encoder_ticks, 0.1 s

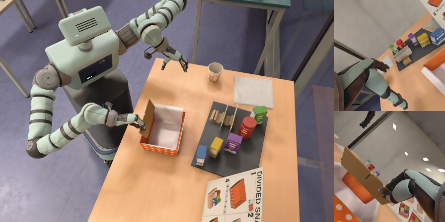R joints 76 54 -33 119 66 -63 52, 594 -36 171, 42 40 -82, 60 55 58, 0, tips 12 32 104, 17 43 106, 3 43 105. L joints 151 76 -95 115 144 -134 155, 498 221 263, 0 0 -100, -72 -70 0, 81, tips 13 11 103, 18 -89 104, 3 -89 105. Torso joints 103. Base. Camera 1065 -278 1023, -45 36 -82, 64 77 -2
2909,2659,1674,3400,2796,1330,2643,0,12,32,104,17,43,106,3,43,105,3764,2915,965,3356,3690,526,3811,81,13,11,103,18,-89,104,3,-89,105,103,0,0,2048

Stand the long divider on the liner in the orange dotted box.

2999,2631,1612,3321,2886,1245,2656,0,14,44,99,17,35,103,4,38,103,3764,2915,965,3356,3690,526,3810,81,13,11,104,17,-88,104,3,-89,105,103,0,0,2048
